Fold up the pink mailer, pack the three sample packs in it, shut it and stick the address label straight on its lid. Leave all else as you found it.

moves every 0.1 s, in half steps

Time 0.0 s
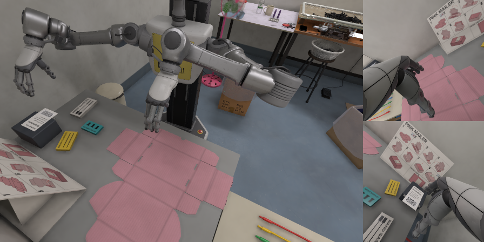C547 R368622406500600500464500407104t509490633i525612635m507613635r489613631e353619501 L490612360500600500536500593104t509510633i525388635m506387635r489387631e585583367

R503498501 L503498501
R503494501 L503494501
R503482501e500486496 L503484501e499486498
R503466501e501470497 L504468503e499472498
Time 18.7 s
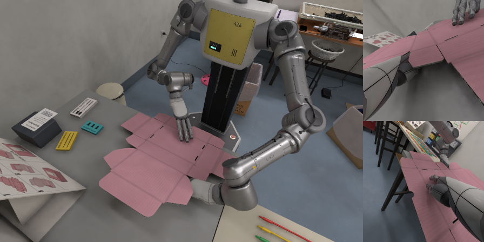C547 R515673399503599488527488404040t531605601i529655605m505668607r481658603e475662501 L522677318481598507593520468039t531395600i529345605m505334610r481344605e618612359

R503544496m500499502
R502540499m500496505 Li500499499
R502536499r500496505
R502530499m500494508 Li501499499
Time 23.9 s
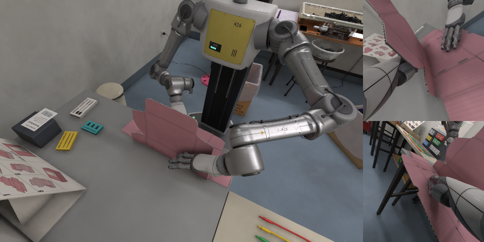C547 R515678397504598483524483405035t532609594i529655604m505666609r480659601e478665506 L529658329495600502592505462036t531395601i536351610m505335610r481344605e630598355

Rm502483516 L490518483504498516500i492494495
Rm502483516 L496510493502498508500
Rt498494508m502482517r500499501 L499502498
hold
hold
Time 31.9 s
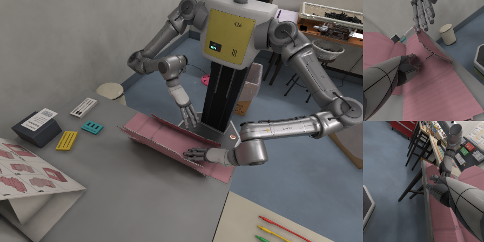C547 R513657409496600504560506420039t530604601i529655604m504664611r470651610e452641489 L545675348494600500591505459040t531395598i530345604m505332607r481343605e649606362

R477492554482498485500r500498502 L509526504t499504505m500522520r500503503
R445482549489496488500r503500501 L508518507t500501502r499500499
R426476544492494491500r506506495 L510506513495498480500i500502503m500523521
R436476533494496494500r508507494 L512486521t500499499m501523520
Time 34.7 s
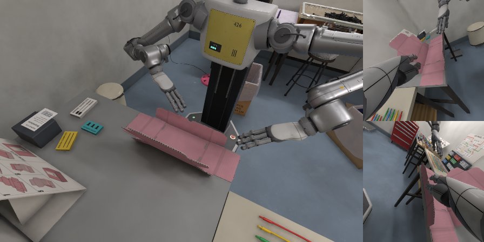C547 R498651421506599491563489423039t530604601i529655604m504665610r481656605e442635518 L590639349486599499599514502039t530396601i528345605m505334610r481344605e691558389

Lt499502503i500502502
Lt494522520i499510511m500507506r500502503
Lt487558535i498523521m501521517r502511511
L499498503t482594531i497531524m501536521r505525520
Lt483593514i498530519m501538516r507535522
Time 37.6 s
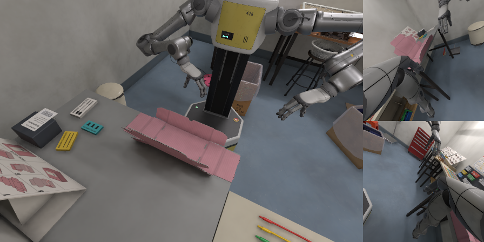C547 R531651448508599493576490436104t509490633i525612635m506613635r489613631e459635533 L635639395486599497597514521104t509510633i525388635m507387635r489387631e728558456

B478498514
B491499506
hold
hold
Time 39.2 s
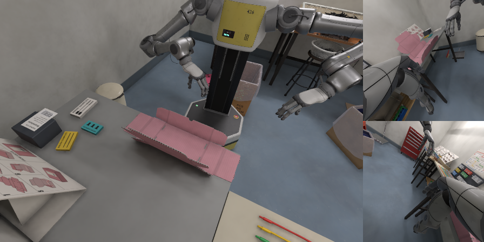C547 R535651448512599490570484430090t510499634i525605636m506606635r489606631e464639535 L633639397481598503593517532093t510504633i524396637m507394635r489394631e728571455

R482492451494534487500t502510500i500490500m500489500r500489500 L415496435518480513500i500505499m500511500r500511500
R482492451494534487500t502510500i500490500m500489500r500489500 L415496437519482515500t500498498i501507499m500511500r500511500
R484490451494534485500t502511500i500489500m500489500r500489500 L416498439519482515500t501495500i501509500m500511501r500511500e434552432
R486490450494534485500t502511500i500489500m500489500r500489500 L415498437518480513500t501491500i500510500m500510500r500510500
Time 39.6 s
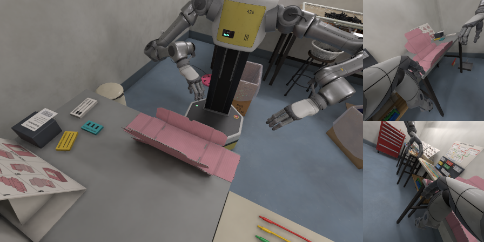C547 R531649434520596482545474414061t512513634i525590635m506590635r489590631e470646533 L612639381469593517585519549072t511497634i525406635m507410635r489409631e716585440

R484492451494536487500t502510500i500489500m500489500r500489500 L415496437518480513500t502490500i500506500m500505500r500505500
R484492451492536488500t501509500i500489500m500489500r500489500 L415498437519480515500t502490500i500505500m500504500r500504500
R484492451492534488500t499500500i500498500m500499500r500495500 L415500437519480515500t501491500i500505500
R486492450494534487500t500511498i500493499m500497499r500495500 L415500437518480513500t501496500i500505500
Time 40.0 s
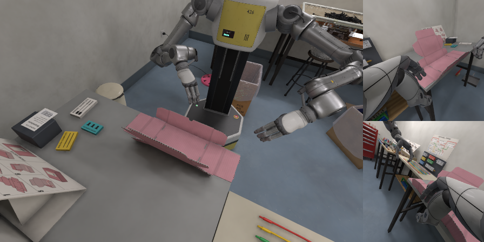C547 R528647424524593473521468408039t514523634i525578635m506578635r489578631e480653529 L595638369458587526577519562055t513486634i525413635m507416635r489415631e700594428

R486490450494536487500t500499500i500498500m500498500r500499500 L418500438517480514500t500501500i499500500
R486490450492536488500t500503500i500496500m500495500r500498500 L422502439517480516500t500496500i500502500m500501500e417524464
R486490450492534488500t500502500i500498500m500499500 L428504438515478516500t500499500i500501500m500499500
R486490450494534487500t501516497i499492498m500497499 L437510439511476518500t500497500m500501500
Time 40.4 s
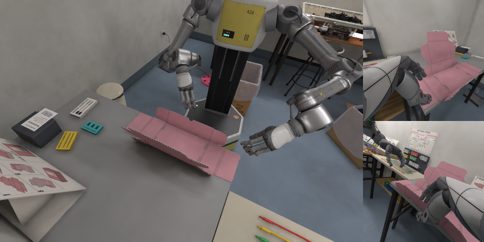C547 R524645411525589462490464407033t515526634i525575635m506576635r489576631e492659523 L575639354443576531563516576048t513482634i525417635m507418636r489416631e682600420

R487492454494534487500t500500501i501500500m500499500 L446518443510474520500m500499500
R490494465495526491500t500502500i500498500m500498500 L454524442509474522500
R493494477496518495500t499492502i501504501m500500501 L463530444507472523500
R497496488 L468534447504470522500
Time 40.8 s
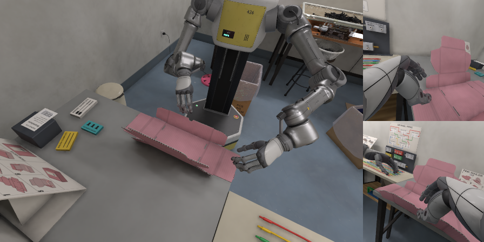C547 R522644402524586455470463412027t515530634i525572635m506574635r489576631e501662517 L563644341427563525546518587048t513481634i525417635m507417636r489417631e668608418

R499496498498504501500 L473532450502472522500
L481528462501478518500
L488520474501482512500
L496508487
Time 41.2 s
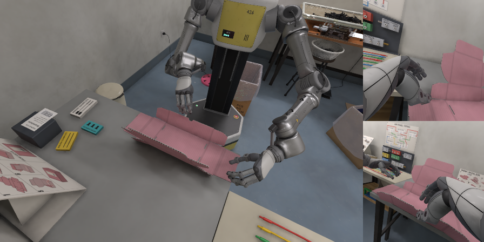C547 R522644401523586455468463413032t515527634i525574635m506575635r489576631e502662516 L558649331416553515529520594048t513481634i525417635m507417636r489417631e658616419

hold
hold
hold
hold
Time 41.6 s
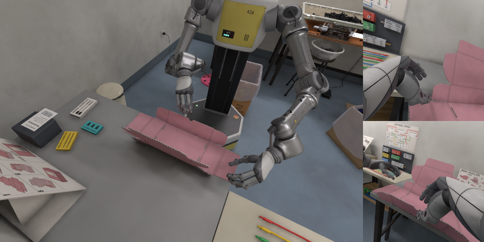C547 R522644401523586454468462413032t515527634i525574635m506575635r489576631e502662516 L558650330416552513527521594048t513481634i525417635m507417636r489417631e657616419

L499496504
R500498500 L499494504
L501494504
hold
hold
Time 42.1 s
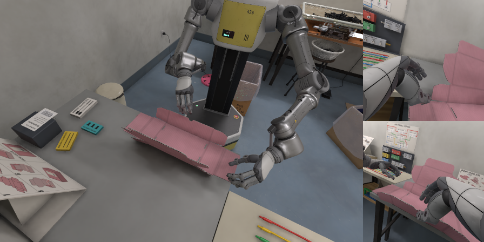C547 R522644401523586454468462413032t515527634i525574635m506575635r489576631e502662516 L558650330416552513527521594048t513481634i525417635m507417636r489417631e658616419

hold
R498506499t501505500i500497500m500496500r500497500
R496518495t501506500i500496500m500495500r500496500
R493534490t501506500i500496500m500495500r500496500
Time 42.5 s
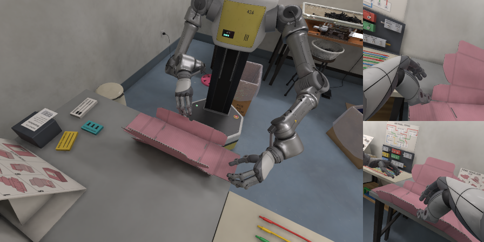C547 R521647400523586454468462413024t515531634i525571635m506571636r489573631e503662517 L558650330416552513527521594048t513481634i525417635m507417636r489417631e658616419

R491546484i500496500m500496500r500496500
R491550482t500502499i499499500m500499499r500496500
R492546486t501509498i499496499m500497499r500493500
R494528493t500502500i500498500m500497500r500499500
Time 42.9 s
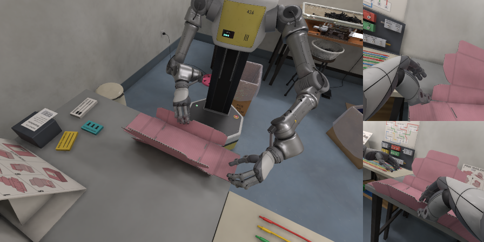C547 R519657396523586455468463413014t516537633i524568635m506568635r489567631e504664519 L558650330416552513527521594048t513481634i525417635m507417636r489417631e658616419

R498508499t500502501i500496501m500496501r500497500
Rt500500501m500496500r500496500
Rt500503500i500495500m500495500
Rt501504500i500493500m500495500r500495500
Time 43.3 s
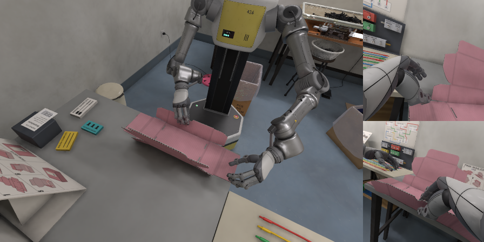C547 R519658396523586454468462413009t517538634i525564636m506562635r489563631e505664519 L558650330416552513527521594048t513481634i525417635m507417636r489417631e658616419

R498498501t501504500i500493499m500495500r500495500
R493498496504494499500t501504501i500493500m500495500
R485498492510486497500t501504500i500500499m500495500r500495500
R478496488515480496500t500505498i499497498m500499499r500495500
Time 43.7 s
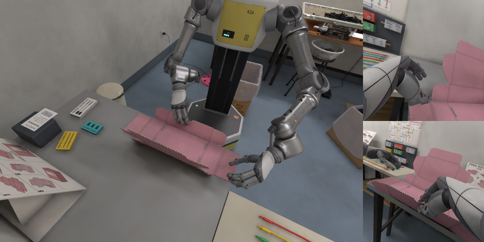C547 R517658394527588460474467409001t517541635i525559636m506557636r489557631e500661517 L558650330416552513527521594048t513481634i525417635m507417636r489417631e658616419

R475498484518478497500t502517493i498490496m500497498r500495500
R474496483518478497500t503527487i497483493m500494496
R475496484520478496500t503530485i497482492m500492496
R473496485520476496500t503530486i496481492r500495498
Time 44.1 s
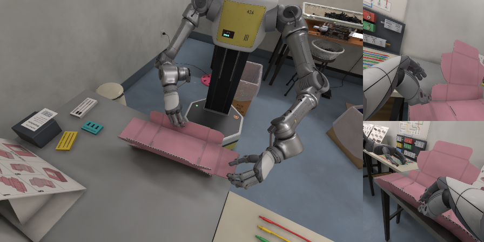C547 R512657391535591478489481402000t517543634i525558635m507556634r489554632e487651510 L558650330416552513527521594048t513481634i525417635m507417636r489417631e658616419

R472496483520476496500t503530486
R474498483520476496500t503529486
R475500484518476497500t503529485i502482491
R475500484520478496500t503530485i503481491 L499496504501500502500
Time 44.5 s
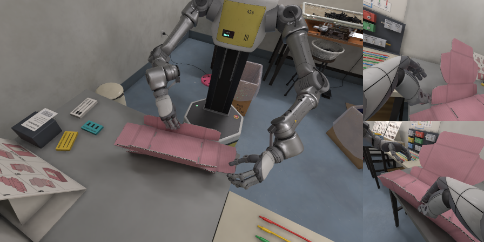C547 R508657388539592495505493400000t517543634i520558635m507556634r489551631e480638500 L558650330416552513527521594048t513481634i525417635m507417636r489417631e658616419

R475500484520478496500t503530486 L499496504
R480504487516480497500t502529486i498481492
R485508490512486497500t502529486i501481491
R491512496t502529486i501480491
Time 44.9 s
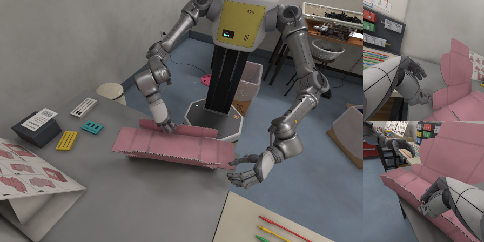C547 R504657385542590512519504402000t517543634i527558636m507555634r489550630e479628490 L558649330415552513527521594048t513481634i525417635m507417636r489417631e658616419

R496514501502498501500t502529486i498481492r500499500
R499514504t502530486i493485493m499495498
Rt502531485
Rt502530485i494483492r500498499
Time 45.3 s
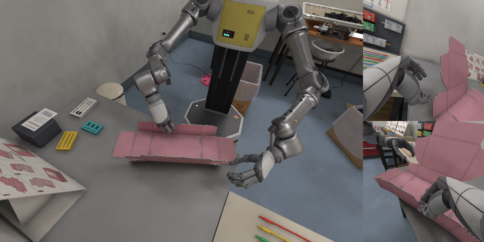C547 R504657385541590512520505402000t517543634i523558635m506555634r489552631e479627490 L558649331415552513527521594048t513481634i525417635m507417636r489417631e657616419

Rt502530485i498482491r500497499
Rt502529486i499481491
Rt502529486
Rt502529486
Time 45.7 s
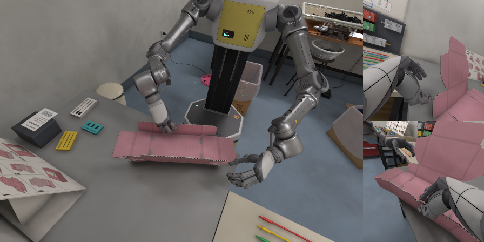C547 R503657385541590513520505402000t517543633i527557635m506555634r489551631e479627490 L558649331415551513527521594048t513481634i525417635m507417636r489417631e657616419

Rt502530486i495484493 Le487514506
Rt502530486 Le479532514
Rt502530486i494484493 Le474540518
Rt502530486i495482492m500495498 Le470540517
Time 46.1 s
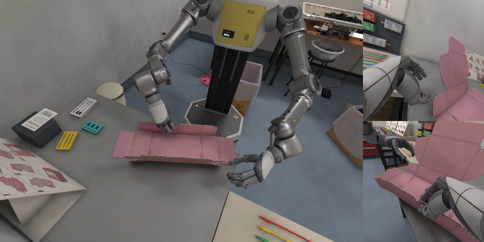C547 R503657385541590512520505402000t517543633i524558635m506555634r489552631e479627490 L558649331415552513527521594048t513481634i525417635m507417636r489417631e655621422

Rt502530486 Le464538519
Rt501529486i498481491 Le465530516
Rt501529486
Rt501529486
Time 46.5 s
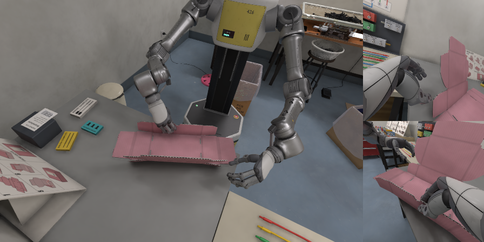C547 R504657385541590512520504402000t517543633i523558635m506556634r489552631e479627490 L558649331415552513527521594048t513481634i525417635m507417636r489417631e650628425

R499514504t501529486
Rt501529486
Rt501529486
Rt501529486r500497498 L496506499
Rt501529486 L490518495499502498500
Rt501529486r500496498 L476524495500504500500
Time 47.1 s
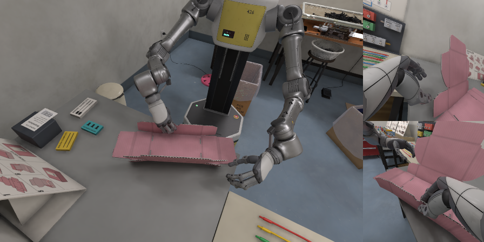C547 R504657385541590512520504402000t517543633i523558635m506556634r489552631e479627490 L557651330416552514528521594048t513481634i525417635m507417636r489417631e648627425

Rt500529486r500497498 L457516496
Rt500529486 L446510501
Rt500529486 L447508505
Rt500529486 L460508514500500500500
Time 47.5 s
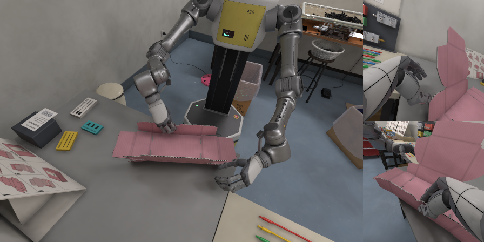C547 R504657385541590513520504402000t517544633i523558635m506556634r489552630e479627490 L547655329415551515529521593047t513481634i525417635m507417636r489417631e636623424

Rt500529487m500495498r500498499 L478504531503500503500t500501500
Rt500529487 L491504546509500508500
Rt500529487 L492504552512500513500
Rt499529486 L487504549516502520500
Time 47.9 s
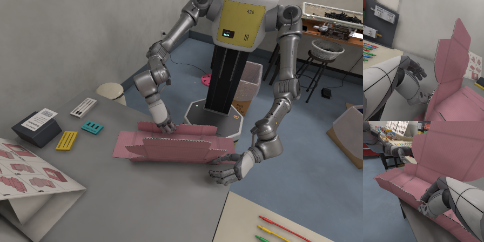C547 R504657385541590513520505402000t517544634i523558635m507556634r488552630e479627490 L544656338413546518528517594047t513481634i525417635m507417636r489417631e640631428

Rt499529486 L479508542522502525500
Rt499529486 L472508533522502525500t500498500i500503500m500504500r500503500
Rt499529486 L469508528519502522500t500497500i500502500m500501500r500504500
Rt499529486 L467504524513502515500t501489498i500506499m500503499
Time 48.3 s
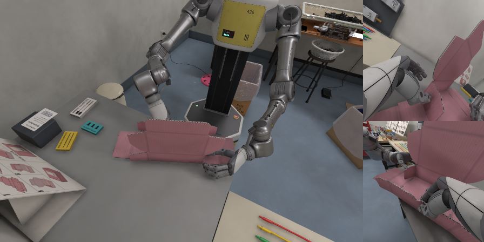C547 R503657385541590512520505402000t517544634i523558635m507556634r488552630e479627490 L539657344407529524527509596044t514479634i525419635m507418636r489418631e637636432

Rt499528486 L466502526507502508500t501482496i499510498m500505498
Rt499528486 L465502525t501480495i499511498m500507498r500504500
Rt499528486 L470500517t501479494i499513498m500508499r500505500
Rt498528486 L472498510t500487496i499510498
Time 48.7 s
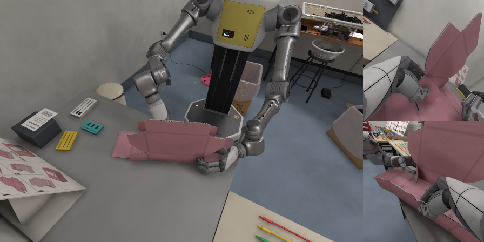C547 R504657385541590513520505402000t517544633i523558635m507556634r488552630e479627490 L531657349406522526528506596018t517461630i524428634m507425634r489423631e634638434

Rt498528487 L474498503t499488497i499512498m500506500r500505500
Rt498528487 L477498500t498491498i499511497m500506499r500506500
Rt498528487 L485498498t498491498i500509498m500506499r500506500
Rt498529487 L489498499t498488496i500511497m500506499r500506500
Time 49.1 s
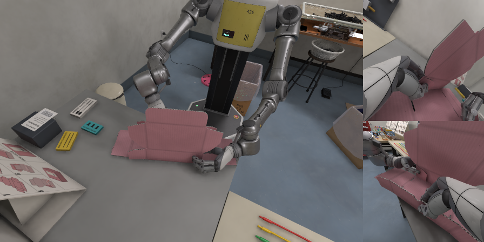C547 R503657385541590512520505402000t517543633i523558635m507555634r488552630e479627490 L527658349406522526528506596004t518454629i524435633m507433633r489430631e629636433

Rt498528487 L493496498t499487495i499512496m500505499
Rt498529487 L495496497t499485494i499514496m499506499r500504500
Rt498529486 L495498497t498485494
Rt498529486 L496498499t499491497i499507498m500502499r500501500
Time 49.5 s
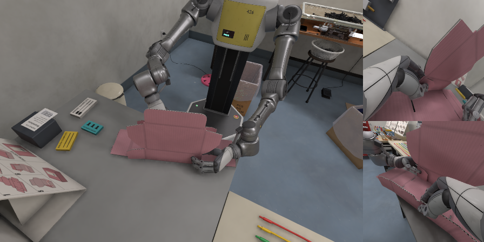C547 R503657385541590512519505402000t517543633i523558635m507555634r489551630e479627490 L526657348406522526528506596002t518454630i524436634m506435633r489434632e627634432

Rt498529486 Lt500499499i500500499m501499499r500498500
Rt497529486r500499500 L499496504499500498500t500500499i500499500m501498500
Rt497529486 L502496508t500501500i500499500r500497500
Rt497529486 L505498509t500501500i500499500m500498500r500498500
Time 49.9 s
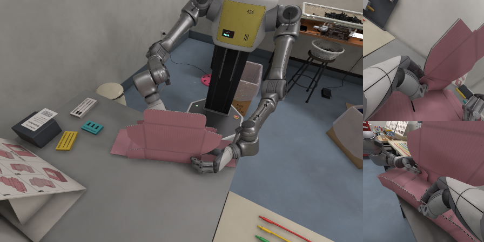C547 R503657385541590512519504402000t517543633i523558635m507556634r488551630e479627490 L526657348406522526528505596006t518456630i524434634m507434633r489433632e628635433

Rt497529486 L505498511t500501500r500498500
Rt497529486 L509498510t500501499i500500499m500499499r500498500
Rt497529486r500498499 L515498508t499508501i500496500m500495500r500494500
Rt497529486 L523500508t497517503i500489501m500489501r500489500
